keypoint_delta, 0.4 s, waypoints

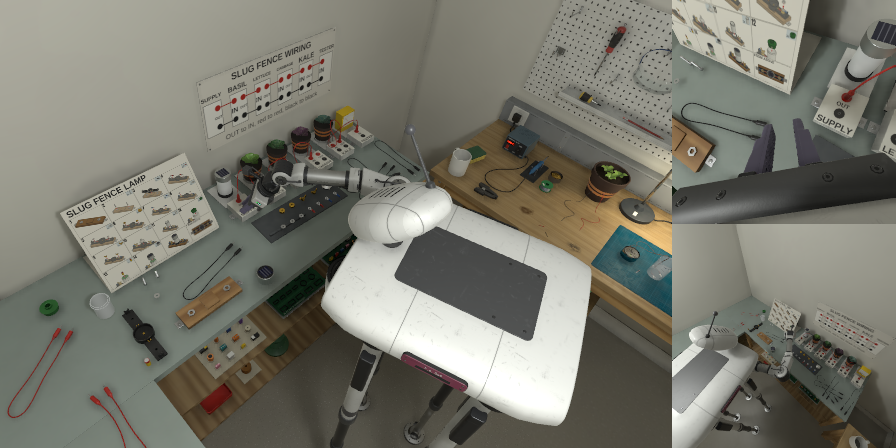R -212 1163 1052, -59 80 5, 9 0 100, 24. Base. Camera 2166, 7 76 65, 100 -9 0

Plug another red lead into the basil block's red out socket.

R428491435564524457529524453
